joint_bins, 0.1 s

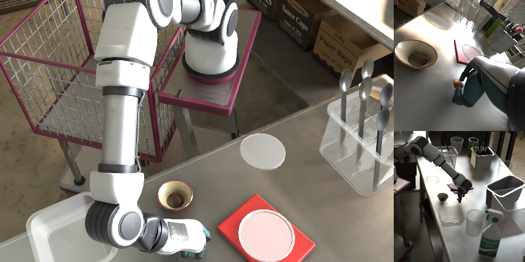R joints 100 50 18 81 20 69 -126, 373 -693 7, -1 0 -100, 87 50 0, 10, tips 18 29 106, 18 63 107, 7 44 67, -10 41 60. Camera 490 -1005 775, -18 62 -76, 96 28 0

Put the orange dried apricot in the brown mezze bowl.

129 122 129 130 129 132 129 18 128 128 128 128 128 128 128 128 128 128 128 128
